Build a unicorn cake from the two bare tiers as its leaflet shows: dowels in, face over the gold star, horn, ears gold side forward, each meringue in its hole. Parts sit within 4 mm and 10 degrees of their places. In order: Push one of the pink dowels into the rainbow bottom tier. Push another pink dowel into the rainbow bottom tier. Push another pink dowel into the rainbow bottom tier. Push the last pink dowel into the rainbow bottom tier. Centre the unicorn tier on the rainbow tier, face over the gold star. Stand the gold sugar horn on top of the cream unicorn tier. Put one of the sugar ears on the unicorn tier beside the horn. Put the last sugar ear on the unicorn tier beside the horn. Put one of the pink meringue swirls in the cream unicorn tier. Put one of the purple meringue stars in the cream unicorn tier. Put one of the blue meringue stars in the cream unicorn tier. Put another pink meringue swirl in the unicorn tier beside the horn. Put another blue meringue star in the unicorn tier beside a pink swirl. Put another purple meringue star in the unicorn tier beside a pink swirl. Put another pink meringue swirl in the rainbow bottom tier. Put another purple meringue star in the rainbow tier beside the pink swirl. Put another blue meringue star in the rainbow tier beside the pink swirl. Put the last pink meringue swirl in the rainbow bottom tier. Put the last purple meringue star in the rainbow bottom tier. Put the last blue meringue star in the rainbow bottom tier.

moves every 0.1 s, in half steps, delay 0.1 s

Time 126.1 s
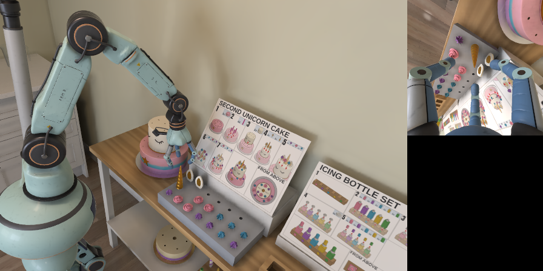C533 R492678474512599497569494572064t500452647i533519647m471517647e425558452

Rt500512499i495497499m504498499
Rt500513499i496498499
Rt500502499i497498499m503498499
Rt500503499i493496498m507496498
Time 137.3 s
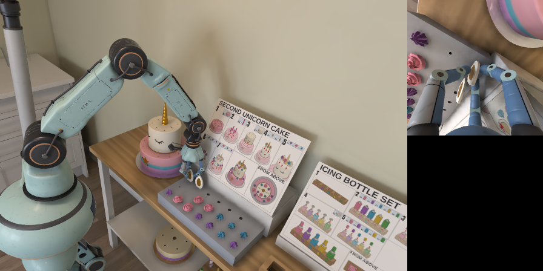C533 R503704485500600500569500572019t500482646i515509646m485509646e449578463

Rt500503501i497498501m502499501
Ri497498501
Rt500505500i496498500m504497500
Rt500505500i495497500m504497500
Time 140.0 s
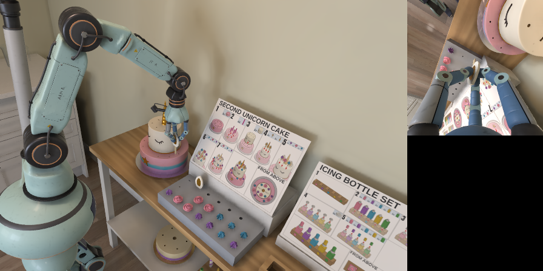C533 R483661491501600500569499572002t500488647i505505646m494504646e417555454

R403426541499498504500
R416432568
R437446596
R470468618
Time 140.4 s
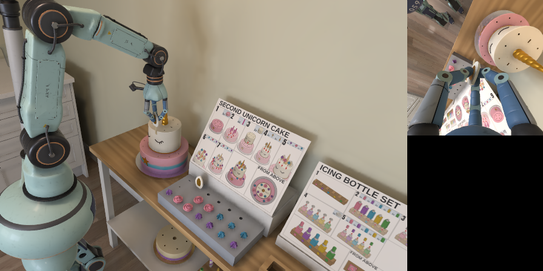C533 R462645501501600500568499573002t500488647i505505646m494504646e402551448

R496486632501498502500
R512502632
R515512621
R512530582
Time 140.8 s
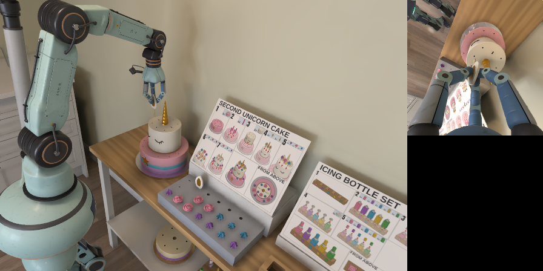C533 R459640527500600499567500574002t500488647i505505646m494504646e409555461

R507540541
R504528516
hold
hold
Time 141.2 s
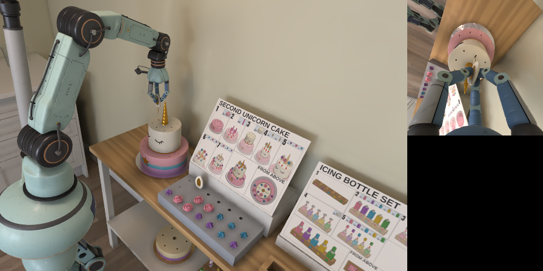C533 R461646539500600500567500574002t500488647i505505646m494504646e414560470

R500502500
R500504500
R502518501
R501534502
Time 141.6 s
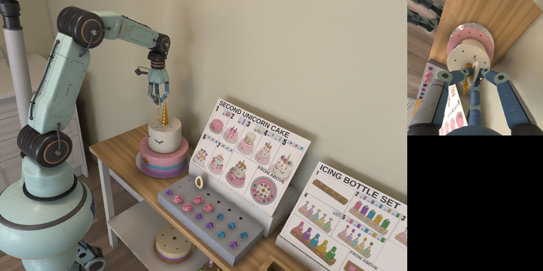C533 R461647539500600500567500574002t500488647i505505646m494504646e414560470

R501530502
R500518500
R501510498
R500508500
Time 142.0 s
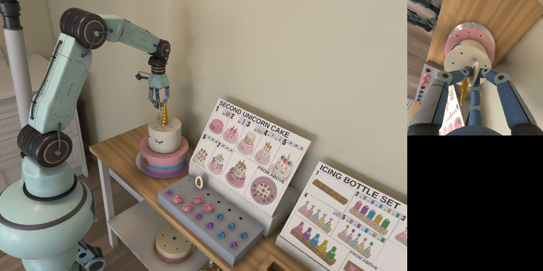C533 R461652539500600500567500574002t500488647i505505646m494504646e416561472

R500512500
R500512500
R500508500
hold
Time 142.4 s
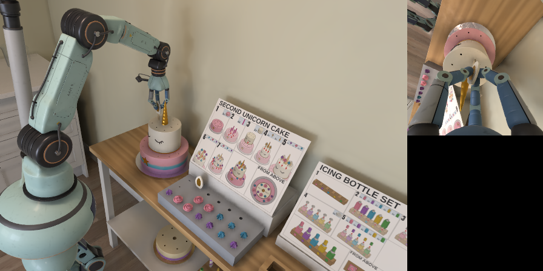C533 R461655539500600500567500574002t500488647i505505646m494504646e416561473

hold
hold
R504518501
R506536502
R504542501
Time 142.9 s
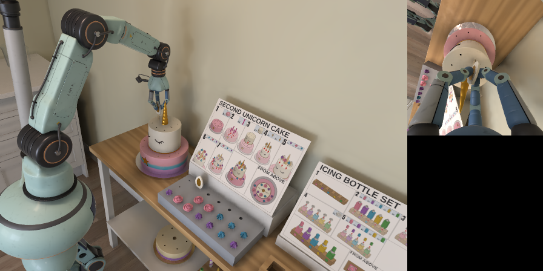C533 R462656539500600500567500574002t500488647i505505646m494504646e416561473

R502534501500498500500t500507497i494495496m507496496
R501520498t500502499i498498499m502498499
Rt500499500i501501500m499501500
Rt500497500i503502500m497502500
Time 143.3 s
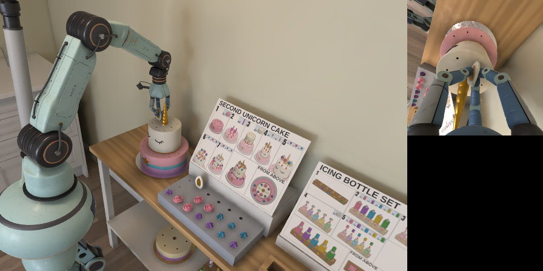C533 R462663540500600500567500574002t500487647i506505646m493504646e418563475

Rt500496500i504502500m496502500
Rt500492499i509504500m492504500
Rt500495499
Rt500498500
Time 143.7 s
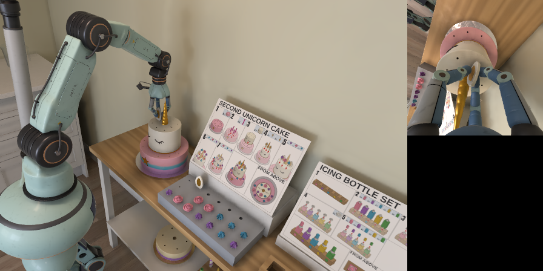C533 R462663540500600500567500574013t500482647i510508646m489507646e418563475

Rt500501500i503501500
Rm498501500
hold
hold
R500476500
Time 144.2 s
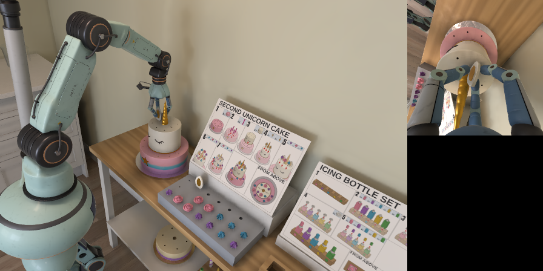C533 R462663539500600500567500574023t500480646i516510646m483510646e418563475

R500448500
R500416500
R502394499t500497500i504502500m497501500
R512384487
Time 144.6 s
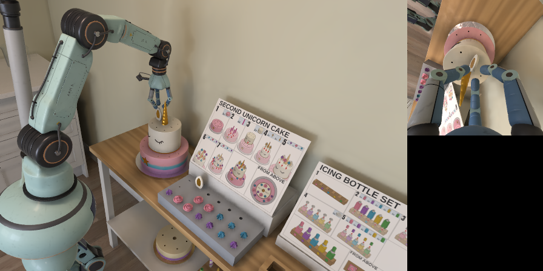C533 R462650539500600500567500574023t500480646i516510646m483510646e416561472

R526400468498502499500t500497500
R549452439
R567512417
R573548411
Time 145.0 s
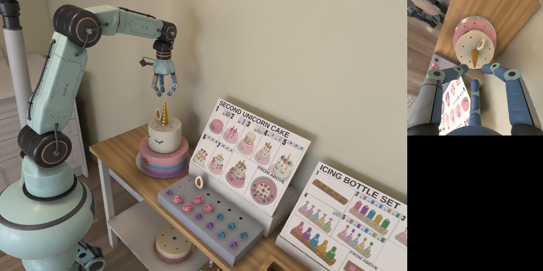C533 R470634530501600500567499574030t500477646i520512646m480511646e414558466

R571562412500502500500
R568570414
R568570415
R568570414
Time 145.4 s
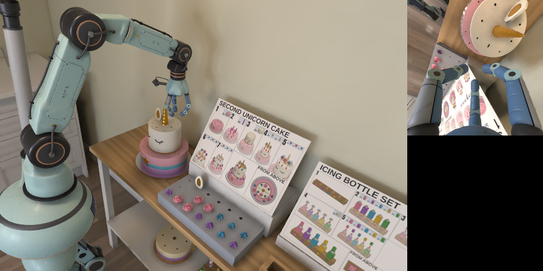C533 R485648511500600501568500573030t500477646i520512646m480511646e419558461

R568570414498502499500
R566570415
R568572414
R567574417
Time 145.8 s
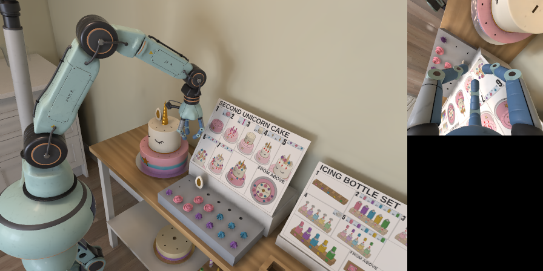C533 R500663492499600500569500573030t500477646i520512646m480511646e429562458

R561578424499502498500
R546584440
R530586461
R516576482
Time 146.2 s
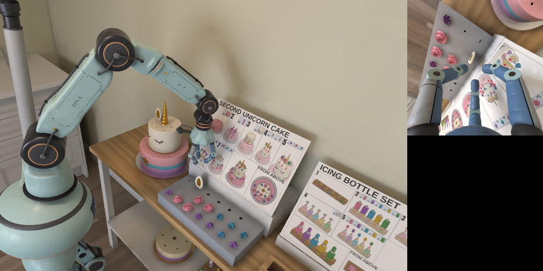C533 R512680477500600500569500572030t500477646i520512646m480511646e442569456

R505556495501500498500
R500530500
R500510500
hold
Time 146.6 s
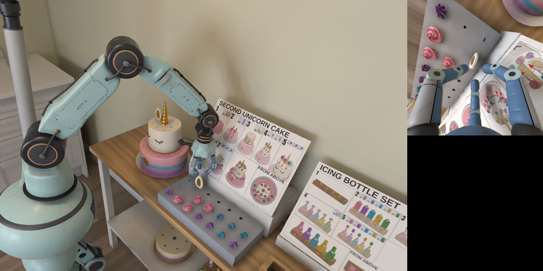C533 R513691476500600500569500572030t500477646i520512646m480511646e448574456

hold
R498516501
R498534499t500505500i497498500m504498500
R500546500
R500552500i497498500
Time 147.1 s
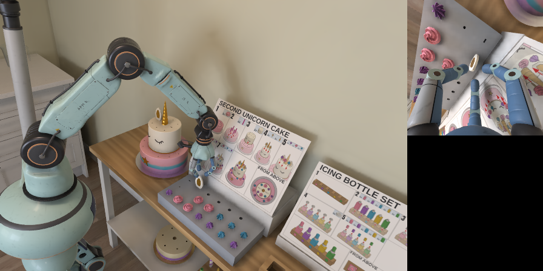C533 R513694476500600500569500572028t500478646i520512646m481511646e449576457

R500546500t500502499i498499499m502499499
R500532500t500505498i494496497m506496497
R500516500t500501500i499499500m501499500
Rt500503499i497498499m504498499
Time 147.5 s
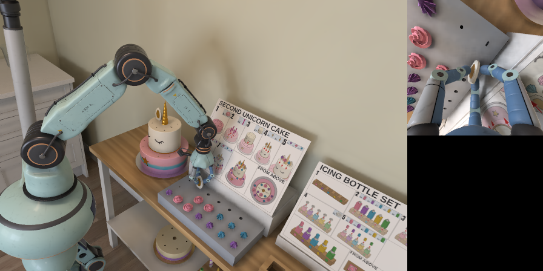C533 R513704476500600500569500572018t500483645i516509645m485508645e454581458

Rt500505498i494496497m507497497
Rt500502501i499499501m502499501
R500500500t500496502i500500503
Rm494503503
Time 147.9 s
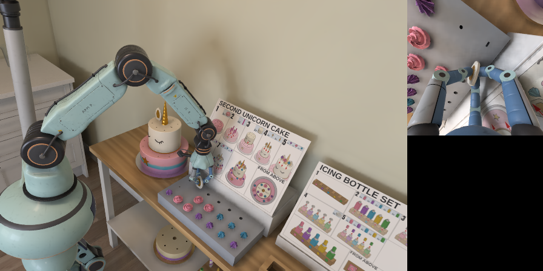C533 R513704476500600500569500572009t500486645i511507644m490506644e454581458

Ri498499501
Ri496498500
Ri495497500
Ri495497500
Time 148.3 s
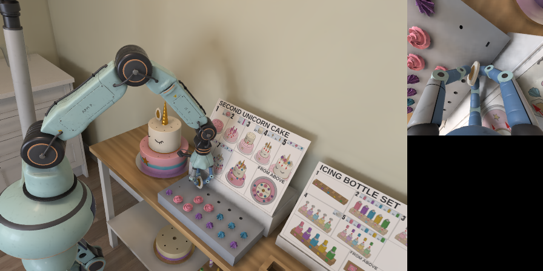C533 R513704476500600500569500572016t500482647i511506647m485509647e454581458

Ri495497500
Rt500501500m501499500
Rt500504499i495497497m506496498
Rt500508497i492495494m510494495
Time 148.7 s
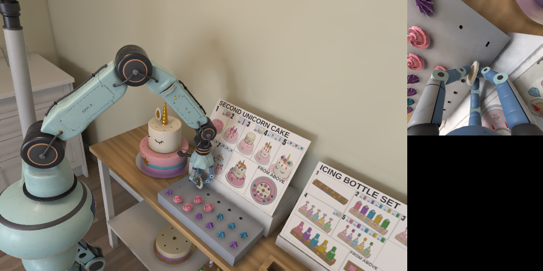C533 R513704476500600500569500572012t500482647i506504647m485509647e454581458

Rt500509496i490493493m512493494
hold
hold
R500478500t500507497
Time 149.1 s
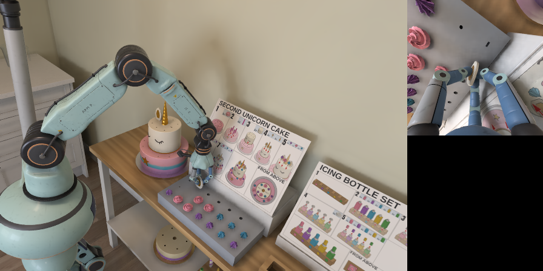C533 R513704476500600500569500572002t500486645i503503645m491504644e454581458

R500454500
R500432500
R499420502
R490404514
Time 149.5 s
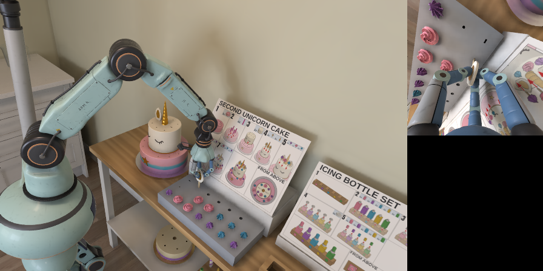C533 R513693476501600500569499572002t500486646i503503645m491504644e450576457

R479398529
R465402550
R452414567
R444426578499498502500
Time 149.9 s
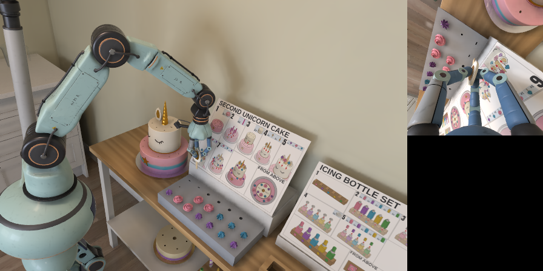C533 R507672484501600500569499572002t500486646i503503645m491504644e438567456

R441434583
R439438582
R439438582
R438438584500498500500
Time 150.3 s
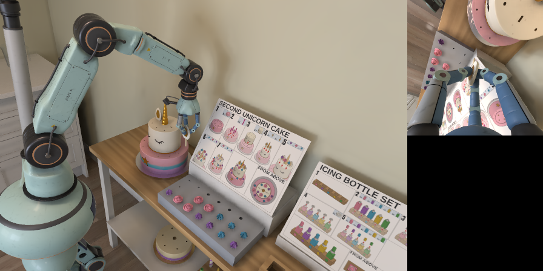C533 R494657501501600500569500573002t500486646i503503645m491504644e427561460

R438438586
R441444583501498502500
R447454574501498502500
R464486552
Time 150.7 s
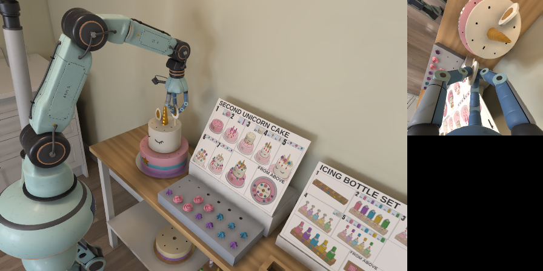C533 R481645519501600499567500574002t500486646i503503645m491504644e420559463

R482518528
R495522509
R499510502i492495495
hold
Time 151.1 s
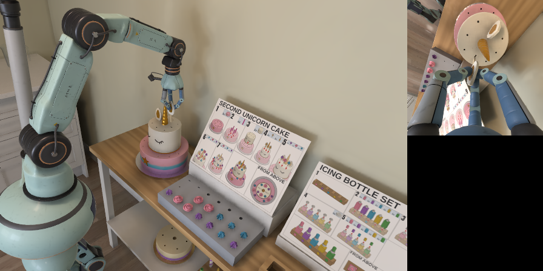C533 R477646525500600499567500574002t500486646i503503645m491504644e419559466

hold
R503518503
R505534505
R505530504
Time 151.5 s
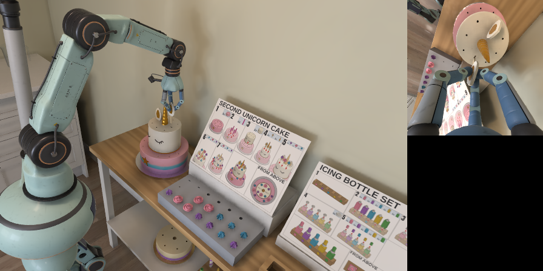C533 R478649525500600500567500574002t500486646i503503645m491504644e419560466

R502516501
R498510499
R500510500
R500510500
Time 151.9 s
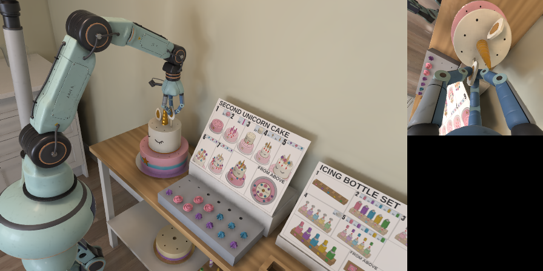C533 R478653525500600500567500574002t500486646i503503645m491504644e421561468

R500512500
R500508500
hold
hold
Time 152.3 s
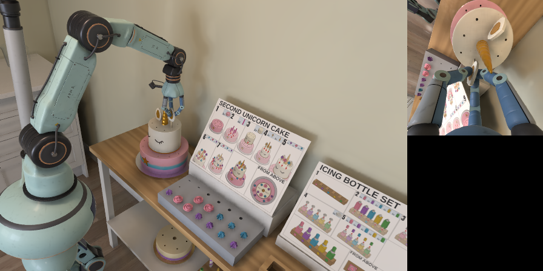C533 R478655526500600500567500574002t500486646i503503645m491504644e421561468

R501518498
R502536499
R502540501
R500534500t500505497i494497496m505497497
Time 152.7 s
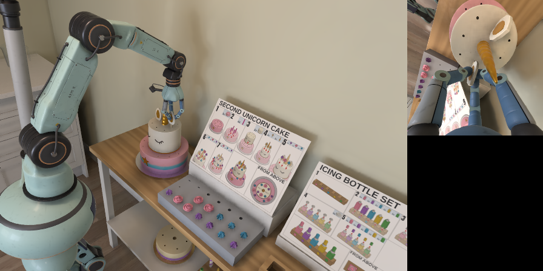C533 R478660525500600500567500574002t500486646i503503645m491504644e422562469

R500520500t500502499i498499499m502499499
R500508500t500499500i501500500m499501500
Rt500497500i503501500m497501500
Rt500495500i504502500m496502500
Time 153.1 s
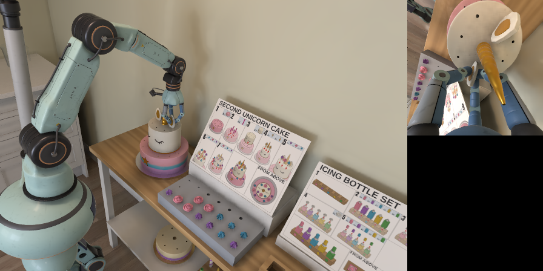C533 R478663525500600500567500574005t500485646i504504645m489505645e424563470

Rt500494501i513506501m496503501
Rt500497501i514506501m496503502
Rt500500501i509504501
Rt500501500m498502501
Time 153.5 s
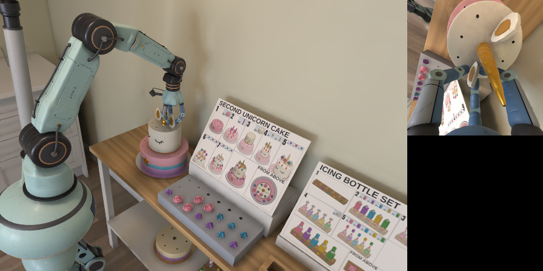C533 R478663525500600500567500574021t500480647i516509646m485508646e424563470

hold
Rm499501500
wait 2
R500474500
R500446500
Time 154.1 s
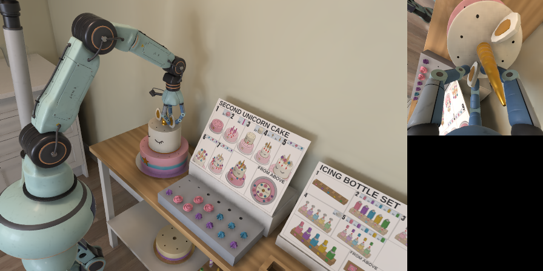C533 R478663525500600500567500574023t500481646i517510646m483510646e424563470

R500414500
R502390501
R501374502
R499382504
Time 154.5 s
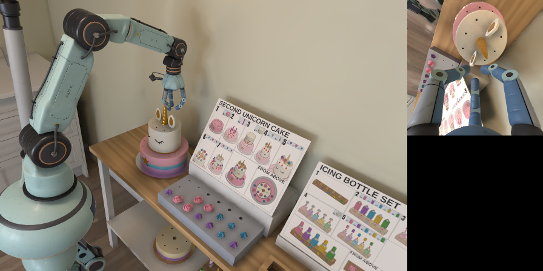C533 R478642525501600500567500574023t500481646i517510646m483510646e420560466

R496454507
R498528506
R511566482
R523568455
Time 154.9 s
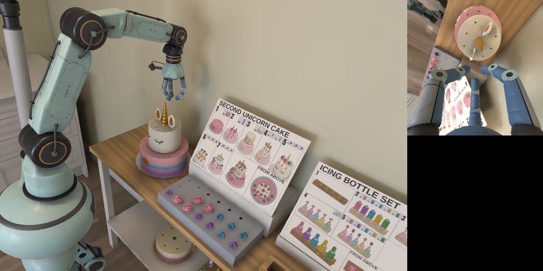C533 R478637526500600500567500574023t500481646i517510646m483510646e418559465

R525558449
R520540460
R510520480
R502508494
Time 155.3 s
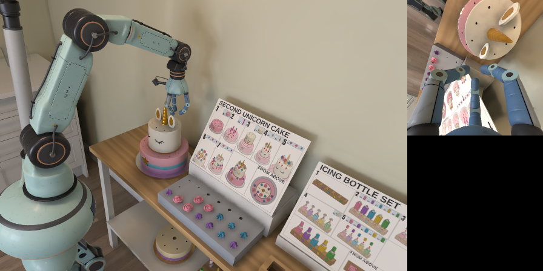C533 R483648517500600500567500574023t500481646i517510646m483510646e420559463

hold
hold
Rt500499500m499500500
Rt500491503i508504503m492504503
Rt500471506i525514506m475514506
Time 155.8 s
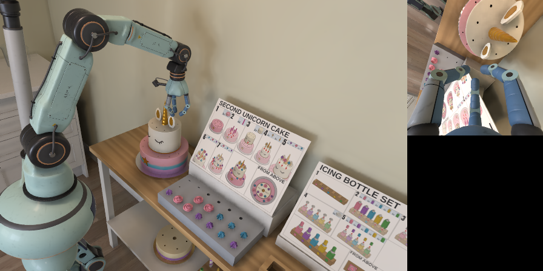C533 R483648516500600500567500574024t500480647i517510646m483510647e420559463

Rt500456504i542524503m458524503
Rt500453498i544525497m456526497
Rt500468495i531518494m469518494
Rt500481495i515509495
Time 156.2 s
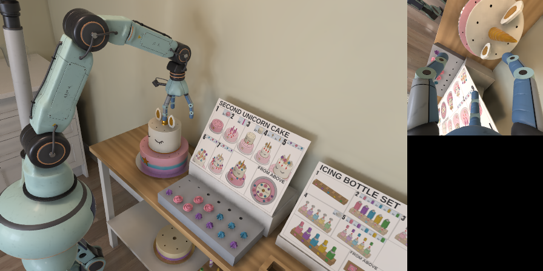C533 R483648517500600500567500574126t500429650i562536650m438535650e420559463

hold
hold
R509488482500498500500t500506500i496497500m505497500
R520480460500496500500t500513500i490494500m510494500
